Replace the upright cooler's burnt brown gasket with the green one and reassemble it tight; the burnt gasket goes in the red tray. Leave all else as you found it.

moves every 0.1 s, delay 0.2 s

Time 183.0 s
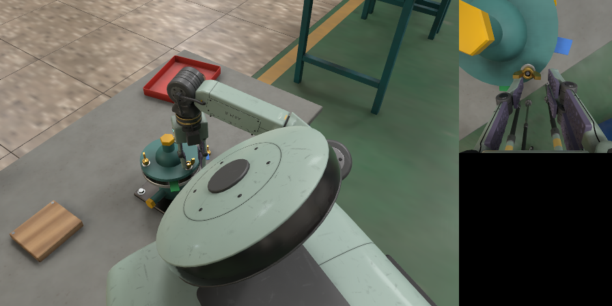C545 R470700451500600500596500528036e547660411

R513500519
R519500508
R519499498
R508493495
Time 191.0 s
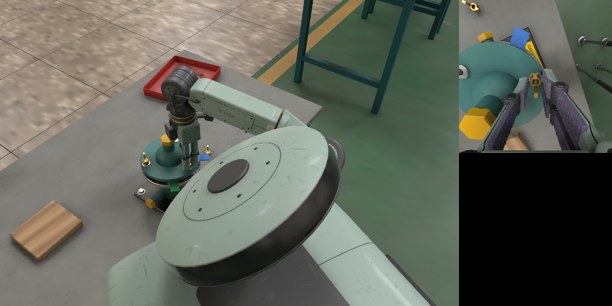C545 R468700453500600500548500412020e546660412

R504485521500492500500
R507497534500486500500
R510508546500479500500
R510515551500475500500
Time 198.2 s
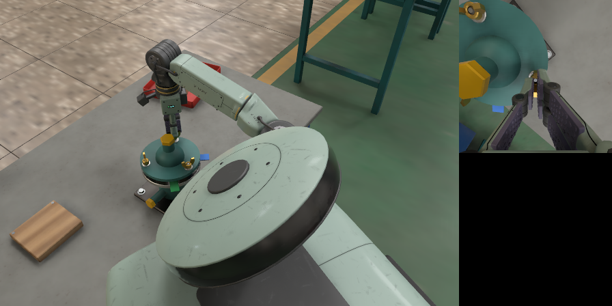C545 R457699480500600500498501600004e525663428

R500501501500502500500
hold
R500501501501500500514
hold
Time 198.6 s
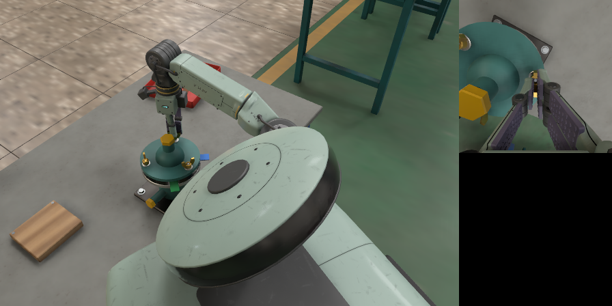C545 R457699480500600499518501598004e525663428

hold
hold
hold
hold
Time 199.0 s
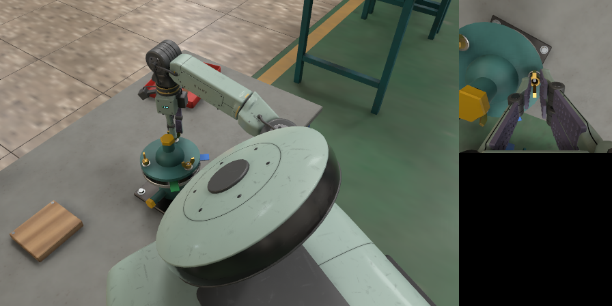C545 R457699481500600500518500598020e525663428

R499500501500500500516
R495500505
R491499509
R490499515
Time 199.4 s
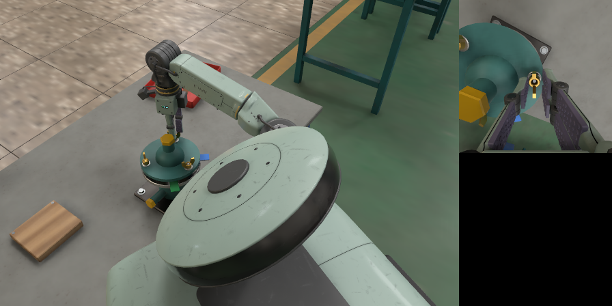C545 R456699482500600500518500598024e524663428

R493500518
R502501518
R510499516
R508493505
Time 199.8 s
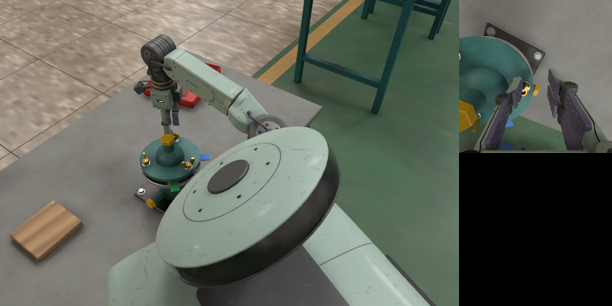C545 R453699488500600500517500598036e518663431

R503487494
R511489488
R521497488
R518507491
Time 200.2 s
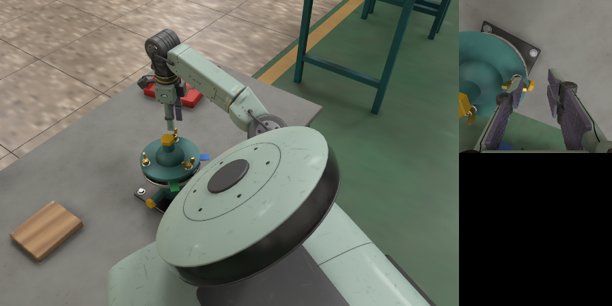C545 R457695487500600500518500598036e521662429

R508513493
R496511491
R488504489
R483500494
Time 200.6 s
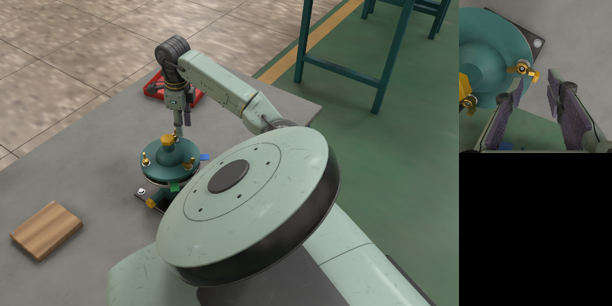C545 R461699484500600500518500598036e527663427

R481500503
R482500513
R487500519
R500500519
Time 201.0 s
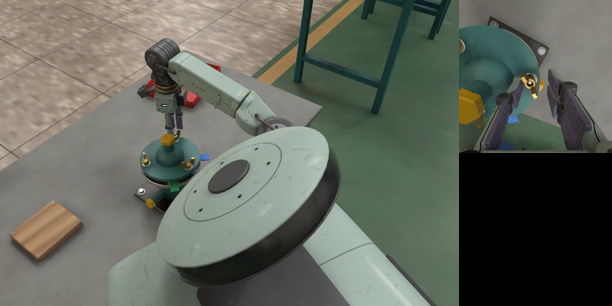C545 R454699484500600500517500598036e521663430

R510499517
R509494506
R504488494
R511489488
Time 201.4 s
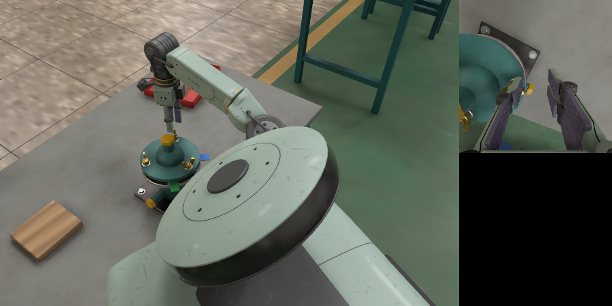C545 R455698490500600500518500598036e518663431

R521496488
R519506491
R508513493
R496511490
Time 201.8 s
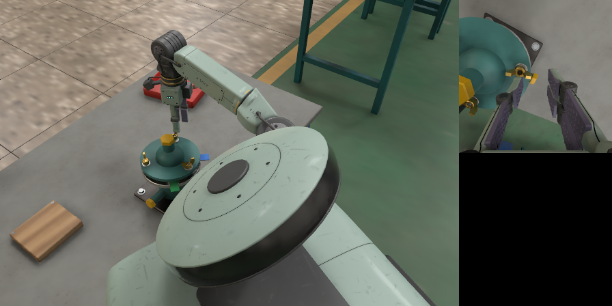C545 R462697485500600501518499598036e526662427

R488505488
R483500494
R481500504
R482500513
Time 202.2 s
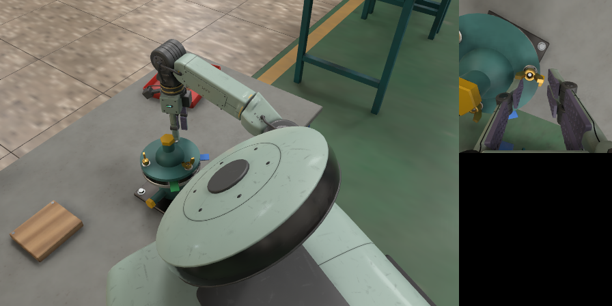C545 R458699482500600500518499598036e526663428

R488500520
R501500519
R510499516
R509493506
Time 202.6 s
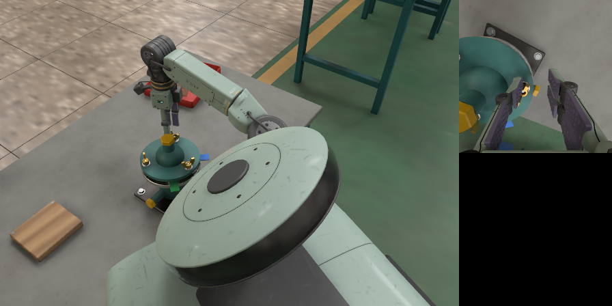C545 R453699488500600500517500599036e518663431

R503488494
R511489488
R521497488
R519506491
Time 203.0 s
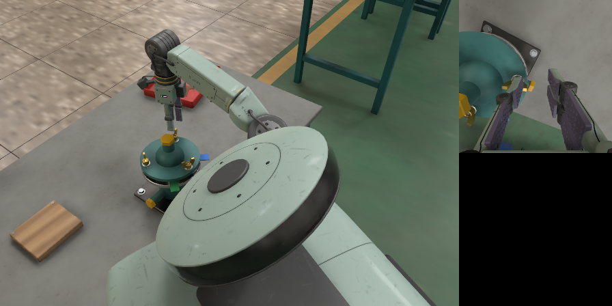C545 R457696487500600500518500598036e521662429

R508513493
R496511491
R488505489
R483500494
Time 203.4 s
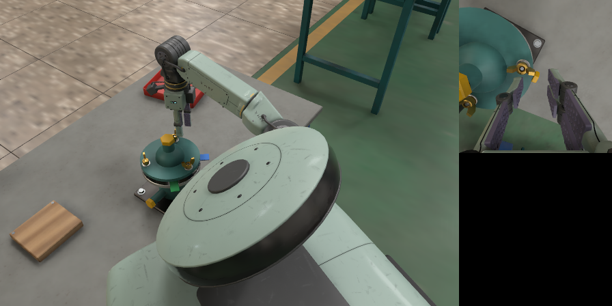C545 R461700484500600500518500598036e527663427

R481500503
R482500513
R488500519
R500500519
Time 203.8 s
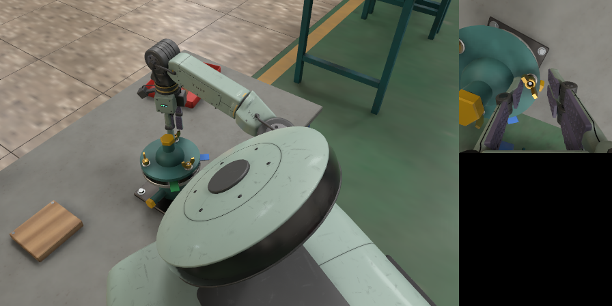C545 R453700485500600500517500598037e521663430

R510499517
R509493506
R504487494
R511489488
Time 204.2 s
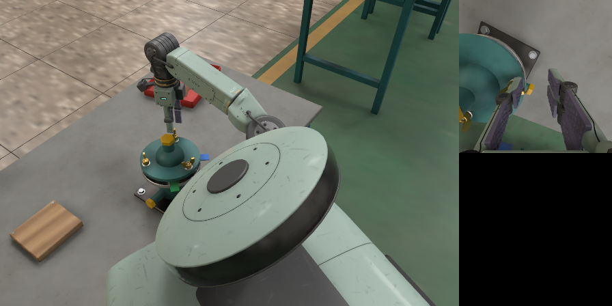C545 R455698490500600500518500598036e518663431

R521497488
R518507491
R507513493
R496511491
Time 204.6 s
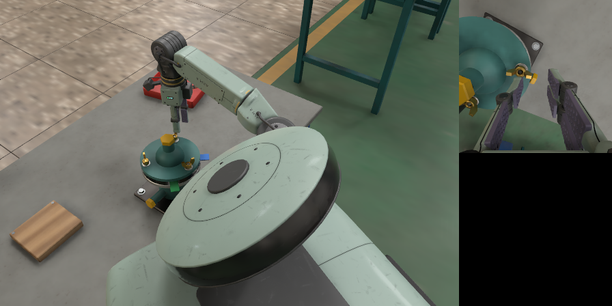C545 R462697485500600501518499598036e526662427

R489505489
R483500494
R481499501
R486500503
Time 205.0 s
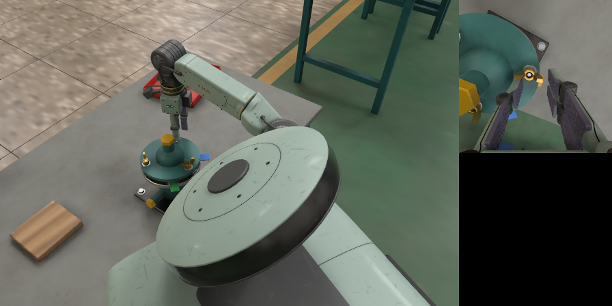C545 R458700482500600500518500598036e526663428

hold
hold
hold
hold
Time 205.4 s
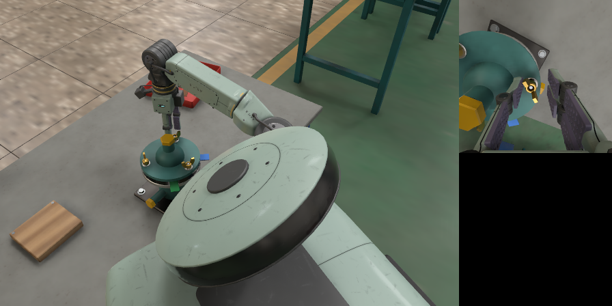C545 R454700483500600500518500598036e523663429

R496500510
R494500519
R501500521
R509500517
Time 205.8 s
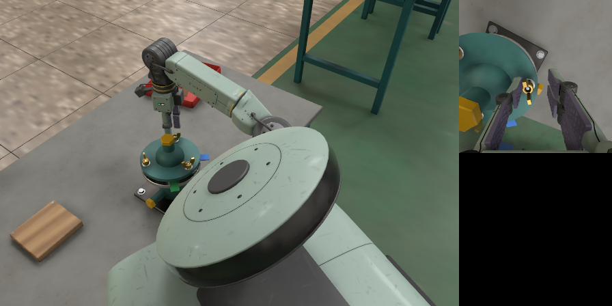C545 R453700486500600500517500598037e519663431

R508493505
R503487494
R511489488
R521497488
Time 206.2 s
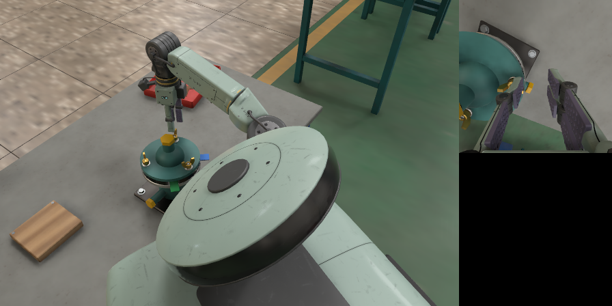C545 R455697489500600500518500598036e519662431

R518507491
R508513493
R496511491
R489504489
